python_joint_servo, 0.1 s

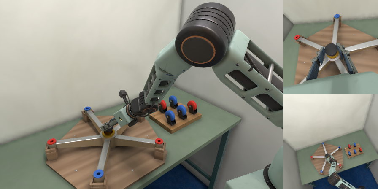R joints -67 49 -37 111 146 27 53, 564 396 136, 60 44 -67, 60 -80 1, 49. Torso joints 353. Base. Camera -143 488 647, 84 -29 -46, -32 -95 1
arm.servo_j([-1.164, 0.847, -0.653, 1.938, 2.545, 0.479, 0.928])
arm.gripper.move(0.049)
torso.move(0.353)
base.move(0.000, 0.000, 0.000)

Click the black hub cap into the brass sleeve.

arm.servo_j([-1.165, 0.858, -0.654, 1.936, 2.555, 0.486, 0.925])
arm.gripper.move(0.040)
